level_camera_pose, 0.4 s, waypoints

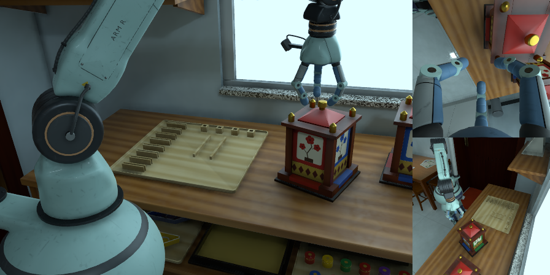R 244 359 902, 1 100 3, 95 -2 32, 50, tips 0 -33 147, 29 17 147, -29 17 147. Base. Camera 660, -3 45 89, 100 6 0
R561590475501600503595498532050t500500500i500500500m500500500 B500500500

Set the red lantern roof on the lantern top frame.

R558588468500600503595499532050i501500500m500500501
